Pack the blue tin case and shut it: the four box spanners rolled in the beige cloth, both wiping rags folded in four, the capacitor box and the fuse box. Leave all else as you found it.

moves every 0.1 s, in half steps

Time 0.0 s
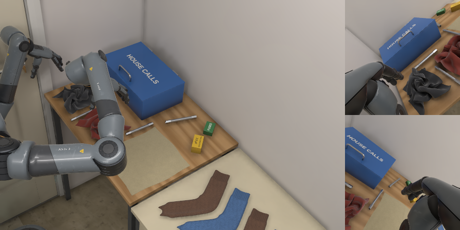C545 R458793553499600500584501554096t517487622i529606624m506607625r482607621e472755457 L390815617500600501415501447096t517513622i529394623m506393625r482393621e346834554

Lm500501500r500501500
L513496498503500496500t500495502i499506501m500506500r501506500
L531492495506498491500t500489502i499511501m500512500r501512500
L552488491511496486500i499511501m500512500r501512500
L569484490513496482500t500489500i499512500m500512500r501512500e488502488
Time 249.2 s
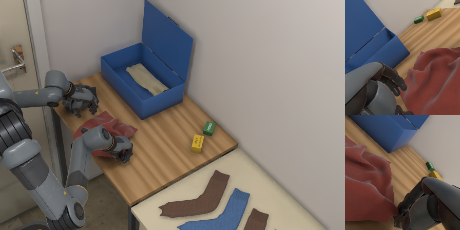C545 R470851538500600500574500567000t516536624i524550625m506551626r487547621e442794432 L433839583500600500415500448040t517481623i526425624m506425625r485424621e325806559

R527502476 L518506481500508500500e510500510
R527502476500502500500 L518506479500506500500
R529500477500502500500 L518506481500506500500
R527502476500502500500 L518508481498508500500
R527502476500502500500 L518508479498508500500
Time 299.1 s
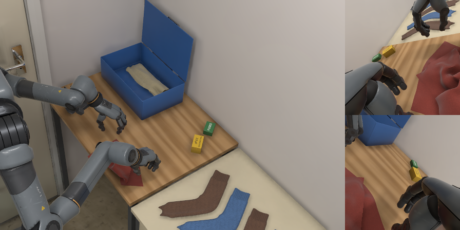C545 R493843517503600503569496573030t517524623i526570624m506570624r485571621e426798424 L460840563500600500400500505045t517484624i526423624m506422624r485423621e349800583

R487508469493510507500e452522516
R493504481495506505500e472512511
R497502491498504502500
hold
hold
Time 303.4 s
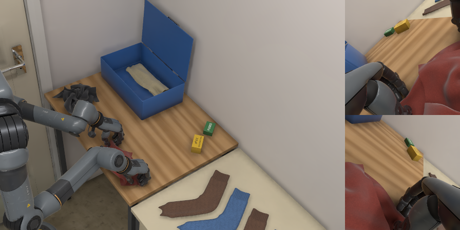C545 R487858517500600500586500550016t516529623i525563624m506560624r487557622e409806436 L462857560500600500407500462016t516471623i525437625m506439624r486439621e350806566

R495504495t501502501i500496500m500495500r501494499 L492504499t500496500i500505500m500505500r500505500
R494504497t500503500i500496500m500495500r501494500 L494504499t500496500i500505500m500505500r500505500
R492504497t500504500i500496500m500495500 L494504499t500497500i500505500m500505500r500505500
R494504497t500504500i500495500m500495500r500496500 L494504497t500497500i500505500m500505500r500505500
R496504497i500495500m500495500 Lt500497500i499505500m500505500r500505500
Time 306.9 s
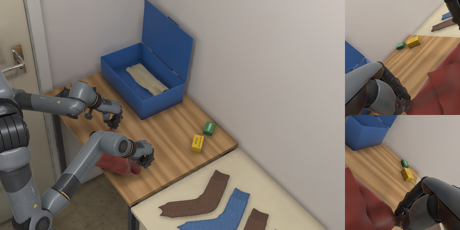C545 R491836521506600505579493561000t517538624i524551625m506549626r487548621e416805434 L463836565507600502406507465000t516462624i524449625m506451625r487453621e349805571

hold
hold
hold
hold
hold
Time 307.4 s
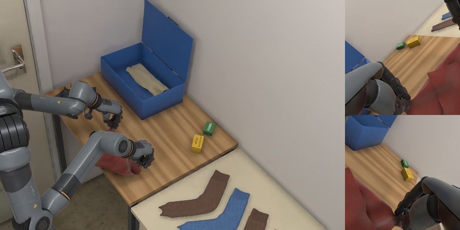C545 R491836521506600505579493561000t517538624i524551625m506549626r487548621e416805434 L463836565507600502406507465000t516462624i524449625m506451625r487453621e349805571

hold
hold
hold
hold
hold
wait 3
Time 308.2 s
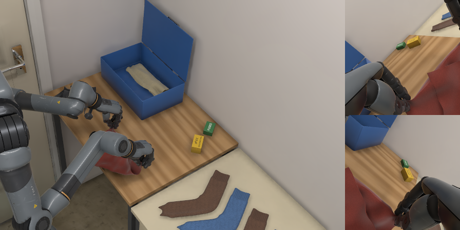C545 R491836521506600505579493561000t517538624i524551625m506549626r487548621e416805434 L463836565507600502406507465000t516462624i524449625m506451625r487453621e349805571

R500488500500498500500 L500488502500500498500
R502474502500498498500 L501474506
R503460507503496496500 L501462508503500496500
R503452509505496495500 L503452509503500494500
R503450507505496495500 L503448509503500494500
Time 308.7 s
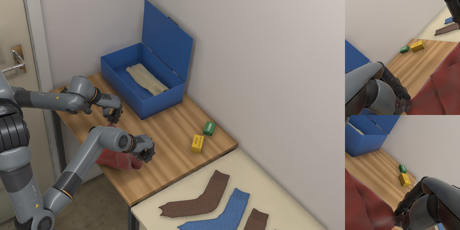C545 R492828522508599507577490563000t517538624i524551625m506549626r487548621e418804434 L464828566510599504407510466000t516462624i524449625m506451625r487453621e350805572

R503450507503496496500 L502450511503500494500
R505450509503496496500 L502450511501500494500e507494516
R506450511505496495500 L506450511501500494500
R510450512505496495500e526494503 L510452514503500494500
R514452513503496496500 L511454516503500494500
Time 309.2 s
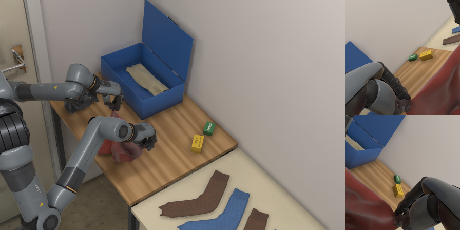C545 R494814525512599511574484566000t517538624i524551625m506549626r487548621e423803435 L465814570515599506407516466000t516462624i524449625m506451625r487453621e353804575

R518454515505496497500 L517454517501500494500
R521458518505498497500 L521458520501500496500
R524460523503498496500 L524460523503500496500
R526462523503498496500 L526462525503500494500
R528464523505498497500 L526464525501500494500
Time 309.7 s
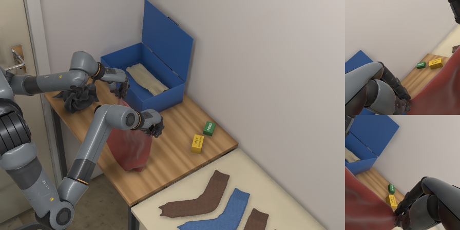C545 R500803530515598514571479567000t517538624i524551625m506549626r487548621e432802440 L471803576520598507408521466000t516462624i524449625m506451625r487453621e360801578

R528464523505498495500 L526464525501500494500
R528466523 L528466525
R528466523503500496500 L528466525503500496500
R523472518503498496500 L523472520503500494500
R516478513503498496500 L516478515
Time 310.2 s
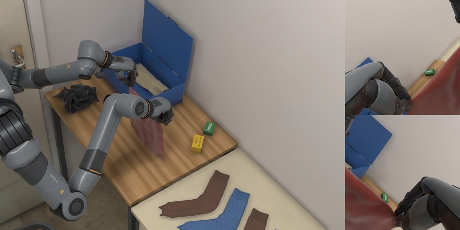C545 R508794537518597517570475567000t517538624i524551625m506549626r487548621e441799447 L479794582524597509409525467000t516462624i524449625m506451625r487453621e367798581

R507486505 L507488507
R502496502
R500500500
hold
L500500500
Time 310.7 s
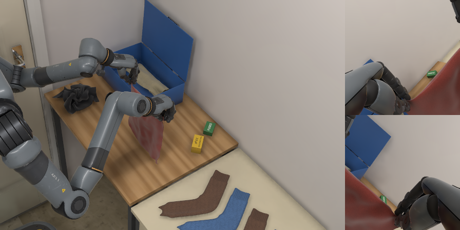C545 R509792537519597518569474567000t517538624i524551625m506549626r487548621e442798448 L480792583524597509409526467000t516462624i524449625m506451625r487453621e368797582

Lt505469486
hold
hold
hold
hold
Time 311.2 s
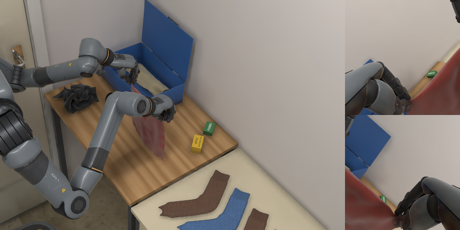C545 R509792537519597518569474567000t517538624i524551625m506549626r487548621e442798448 L480792583524597509409526467000t516462624i524449625m506451625r487453621e368797582

hold
hold
hold
hold
hold
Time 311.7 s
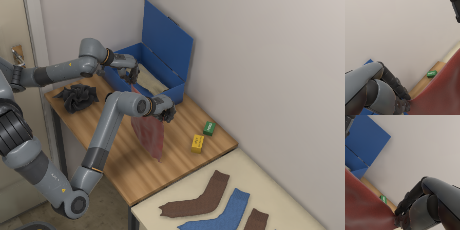C545 R509792537519597518569474567000t517538624i524551625m506549626r487548621e442798448 L480792583524597509409526467000t516462624i524449625m506451625r487453621e368797582

hold
hold
hold
hold
hold
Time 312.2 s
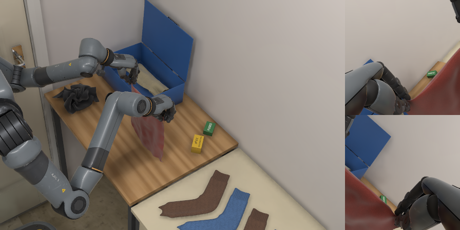C545 R509792537519597518569474567000t517538624i524551625m506549626r487548621e442798448 L480792583524597509409526467000t516462624i524449625m506451625r487453621e368797582

hold
hold
hold
hold
R506502501 L506502501
R512508502 L512508502
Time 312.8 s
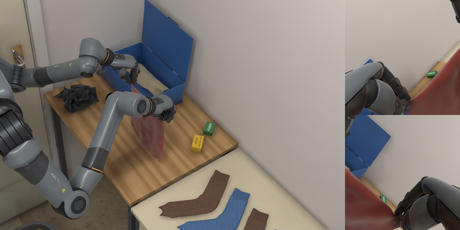C545 R509793537519597518569474567000t517538624i524551625m506549626r487548621e442798448 L480793583524597509409526467000t516462624i524449625m506451625r487453621e368797582

R520512503 L520512503
R526514505 L526514505
R528516505 L526516505
R526516505 L526516505
R524516502 L523518506
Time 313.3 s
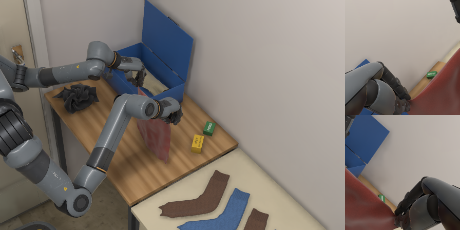C545 R516797539519597518569474568000t517538624i524551625m506549626r487548621e444797449 L487797584524597509409526467000t516462624i524449625m506451625r487453621e372796581

R520520502500500500500 L519520505
R512524502500500502500 L512524502498500502500
R504528501497500504500 L504528499497500504500
R496530497 L496530497499500504500
R491526494498500502500 L491526494499500504500
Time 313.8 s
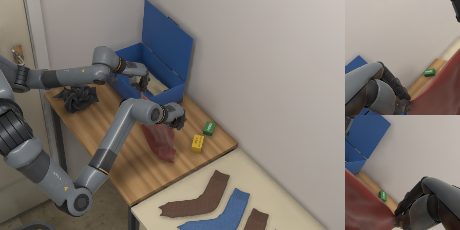C545 R518804539517597517570476568000t517538624i524551625m506549626r487548621e443798449 L489804585522597508409523466000t516462624i524449625m506451625r487453621e373796580

R484520489495500503500 L484520489497500504500
R478514486 L476514486497500504500
R476510486497500504500 L474508485499500504500
R474508485497500504500 L475508483499500504500
R475510483497500504500 L476510484499500504500
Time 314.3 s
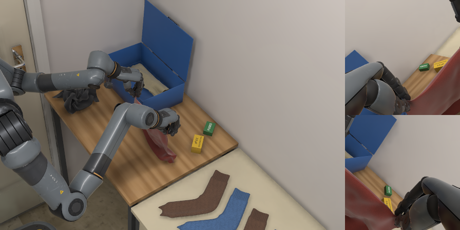C545 R512808535514598514570480568000t517538624i524551625m506549626r487548621e440799446 L484808581518598507408519466000t516462624i524449625m506451625r487453621e368799579

R476512484497500504500 L476512486499500504500
R478514486497500504500 L478514486497500504500e482506501
R478516488 L478516486497500504500
R478518488498500502500 L478518488
R480520486 L480520488500500502500
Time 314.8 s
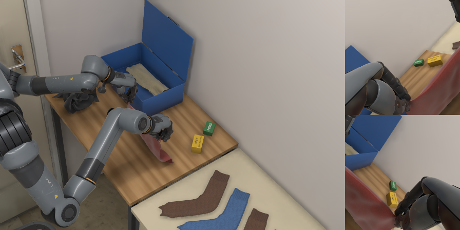C545 R506812531512599512571484569000t517538624i524551625m506549626r487548621e435801442 L477812577516599505407516466000t516462624i524449625m506451625r487453621e363801578

R480520486498500502500 L480520486
R480520488 L480518486500500502500
R480520488 L480520488499500504500
R480520488498500502500 L482520489
R483516491 L484516489
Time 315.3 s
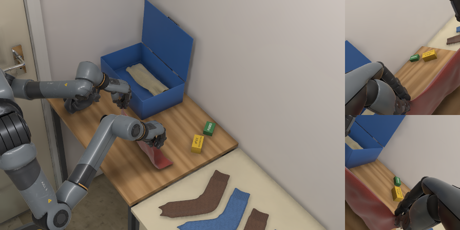C545 R501818528511599510571485569000t517538624i524551625m506549626r487548621e429802438 L472818574513599505407514466000t516462624i524449625m506451625r487453621e358803576

R489512492500500502500 L489510492
R495506495 L495506495500500502500
L498504500
hold
hold
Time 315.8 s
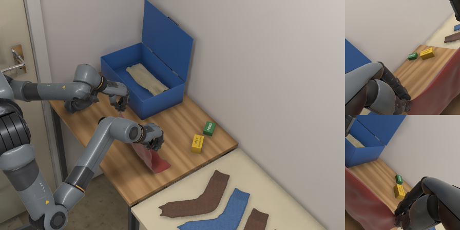C545 R499819527510599510571486569000t517538624i524551625m506549626r487548621e427803437 L470819573513599505407514466000t516462624i524449625m506451625r487453621e356803575

L500498500
hold
hold
hold
R494506497 L494506497
R489512494 L489512494
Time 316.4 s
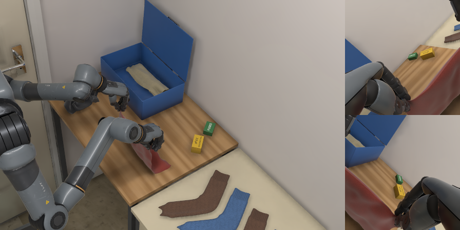C545 R499820526510599510571486569000t517538624i524551625m506549626r487548621e427803436 L470820572513599505407514466000t516462624i524449625m506451625r487453621e356803575

R483516491498500502500 L484516489500500502500
R480518488 L480518486499500504500
R478522486497500504500 L478522486497500504500
R478522486497500504500 L478522486497500504500
R478522486497500504500 L478522488499500504500
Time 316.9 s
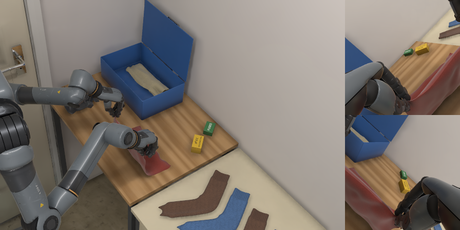C545 R494825523508599508571489569000t517538624i524551625m506549626r487548621e422803433 L465825569510599503407511466000t516462624i524449625m506451625r487453621e351805573

R478522486498500502500 L478522488499500504500
R478522486498500502500 L478522486499500504500
R480522488495500503500 L480522486499500504500
R483524491495500505500 L484524489497500508500
R489528492492500509500 L489526494496500509500
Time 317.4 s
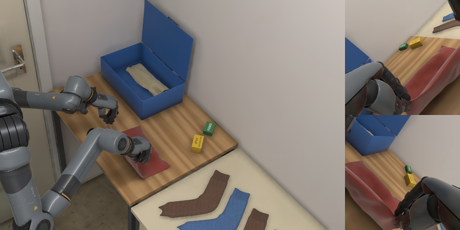C545 R488831520505600504572494569000t517538624i524551625m506549626r487548621e417803430 L459831566506600502406506465000t516462624i524449625m506451625r487453621e346806571

R504526501490500510500 L504526501496500511500
R516524511490500510500 L517524509494500513500
R524520516492500509500 L524518514494500513500
R527516517493500507500 L525516517496500509500
R527512517493500505500 L525514517497500508500
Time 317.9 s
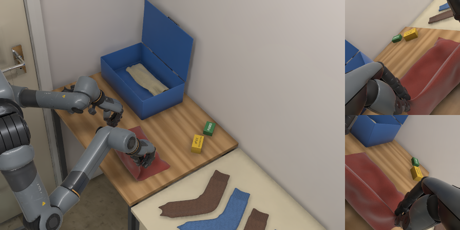C545 R492838522496600496572506569000t517538624i524551625m506549626r487548621e424803436 L463837568494600498406494465000t516462624i524449625m506451625r487453621e354805572

R524514514493500507500 L525516517497500508500
R522518514495500507500 L524518514497500508500
R522522514495500505500 L522522512497500508500
R522524514495500505500 L522524514499500508500
R520522514495500505500 L520522514499500506500
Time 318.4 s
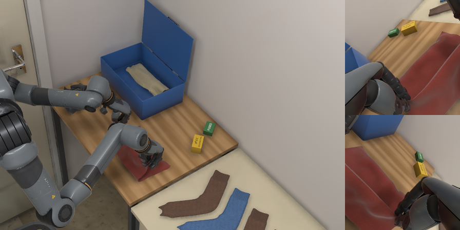C545 R498843526489599490571514569000t517538624i524551625m506549626r487548621e432802443 L469843572486599495407486466000t516462624i524449625m506451625r487453621e363803573

R517518509495500503500 L517518509497500504500
R513512506 L511514506497500504500
R506506503 L506506503
R502502502500500500500
hold
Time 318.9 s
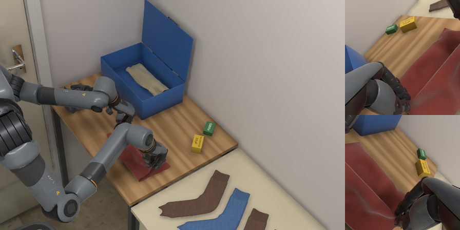C545 R500846528488599488571517569000t517538624i524551625m506549626r487548621e435802447 L472846573484598494408482466000t516462624i524449625m506451625r487453621e367801573

hold
R504502503502500498500 L503502505500506498500
R507504505503498496500 L508504510501510494500
R512506510505498495500 L512506512503516492500
R516508513507498493500 L514508513504520491500
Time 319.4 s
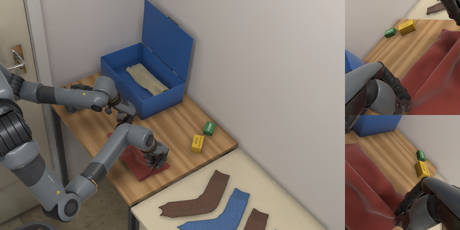C545 R502847529490599490570514570000t517538624i524551625m506549626r487548621e435802447 L473847575487599496405486473000t516462624i524449625m506451625r487453621e366801575

R516508513508498491500 L516508515502520488500
R516510513508496491500 L518508515502520488500
R516510513508496491500 L516510515502520488500
R516510513507498493500 L516512515502518490500
R516514511509500494500 L514514515502510490500
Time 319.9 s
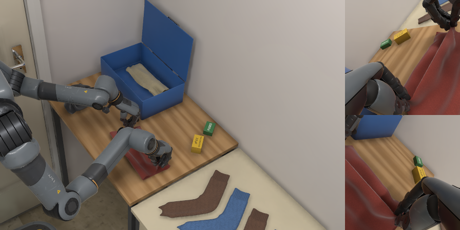C545 R507850533497600497569504572000t517538624i524551625m506549626r487548621e435802448 L478850579496600500400496491000t516462624i524449625m506451625r487453621e366799579

R517516509509500494500 L514514513500504488500
R515516507507500493500 L512516510500500488500
R515514507508500491500 L512516510502500490500
R513512506505500493500 L511514508501500492500
R509510504505500495500 L509510508501500494500
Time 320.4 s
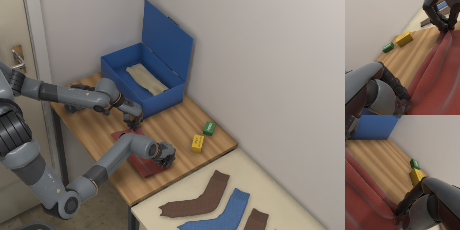C545 R511854536504600504569495572000t517538624i524551625m506549626r487548621e435802450 L482854581505600500400505493000t516462624i524449625m506451625r487453621e366799578

R504506503 L503506505
hold
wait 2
L500500502
hold
R502502500 L500502502
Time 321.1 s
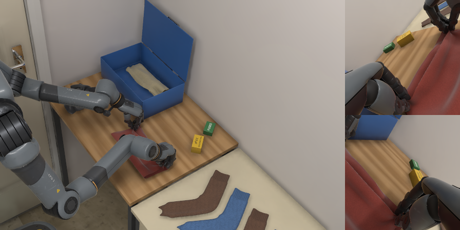C545 R512855536505600505569493572000t517538624i524551625m506549626r487548621e434802450 L483854582507600501400507493000t516462624i524449625m506451625r487453621e366799578

R502506500 L500506502
R502508500 L502508500
R502510500 L502510500
R502508500
L500502500
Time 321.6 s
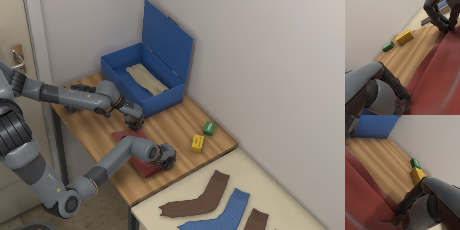C545 R512857537505600505569493572000t517538624i524551625m506549626r487548621e434802450 L483856582506600501400506493000t516462624i524449625m506451625r487453621e367799578

hold
hold
R502500500t504526488i499486493m500492494r500501500 L502500502500500498500t504472487i499515493m500508495r500498500
R502500500502502498500t502511495i500500499m500504499r499508501 L504500503499500496500t503488494i500502498m500496498r499489501
R504500503503502496500t500491500i501513501m500514500r498519501 L504500501499500496500t501509500i501486501m500485500r498480501
R504498503503502496500t500482500i502517500m500525501r498521500 L504498501501500494500t501518500i502477501m500482500r498477501
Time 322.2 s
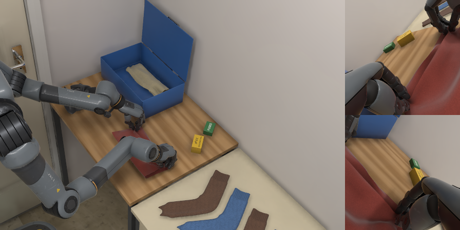C545 R513857537506600506570491571000t517539623i524555625m506554625r487555622e434803451 L484856583509600500401509493000t516461623i524446625m506446624r487443622e367800578

R503498505505502495500t500478501i502520499m500522500 L504498499501500494500t501521501i502480500m500485500r499485500
R503498505505504495500t500486500i501513499m500512498r499508499 L504498499501500494500t500513500i501488499m500488500r499492499
R504498503505504497500t500495500i501506500m500502499r500505500 L504498499501500494500i500497499r500497499
R502500502505502497500 L504498501499500494500
R502500502505502495500t500501500i500499500 L504498501499500494500
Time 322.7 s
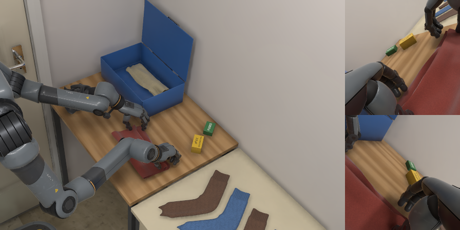C545 R514856538510599510571486569038t517520623i526574625m506574625r485573621e432804451 L486856582514599501401515493037t517480623i526427625m506427625r485427621e366800577

R503498505505504495500i500499500 L504500501501500494500
R503498505503504494500 L506498501501500494500t500499500
R504498503503502496500 L506498501501500494500
R504500503503502496500 L504498501501500494500
R502500502503502496500
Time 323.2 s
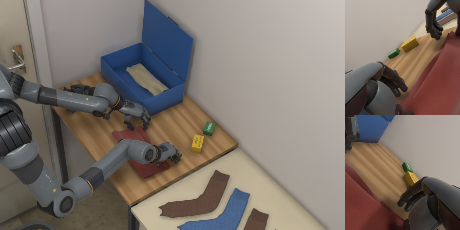C545 R515856539515598513572480566036t517520623i526573625m506573625r485573621e430804453 L487855583520598501402520493036t517479623i526427625m506427625r485427621e365801576

hold
R500498500 L500500500
hold
hold
R500502500 L500500500506498499500
L502502500510496500500
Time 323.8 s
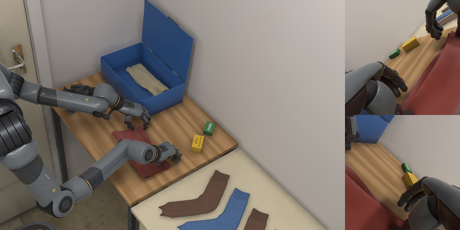C545 R515856539516598514572479566036t517520623i526573625m506573625r485573621e429805453 L487855583520598502402520493036t517479623i526427625m506427625r485427621e365801575

R502500502 L504502501510498502500
R504500503 L506502501508498501500e506498499
R504502503 L506502503506498499500e505496505
R504502503 L505500505506500499500e507494507
R504500503 L508500503506500501500e509494508
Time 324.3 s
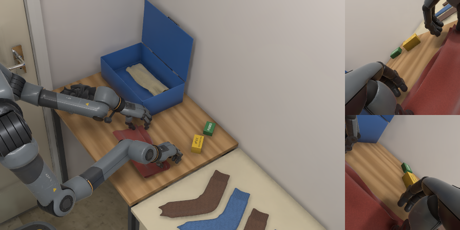C545 R516856540516598514572479566036t517520623i526573625m506573625r485573621e430804454 L488856584520597511402521493036t517479623i526427625m506427625r485427621e367801575

R504500503 L508502503506498501500e509496506
R504500503 L508502503506498501500
R504500503 L508500503506500501500
R504500503 L508500503504500499500
hold
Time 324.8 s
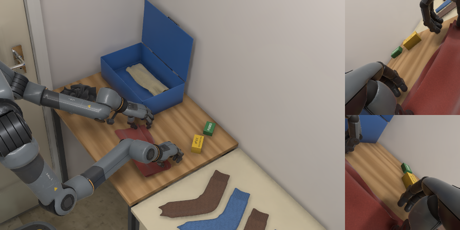C545 R517856540516598514572479566036t517520623i526573625m506573625r485573621e431804454 L491856585519597516402521493036t517479623i526427625m506427625r485427621e369800575

L502500502502498500500
hold
Lt499501501
hold
R500498500t500497500i500503500m500503499r500503500 L500500500
R500484500t500494500i500505500m500505499r500505500 L498488498
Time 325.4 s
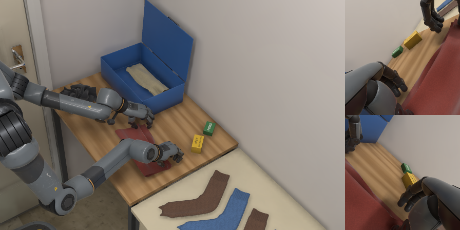C545 R517856540516598514572479566037t517520623i526573625m506574625r485574621e431804454 L491855585519597517402520492036t516480624i526427625m506427625r485427621e370800574

R500470500500498500500t500495500m500505500 L497474495
R498468498498488502500 L489462494500498502500t500500499
R495472495496478501500 L481454491497494504500
R491480492496470501500 L472456489495490507500
R491486492496468501500 L464464487494486511500
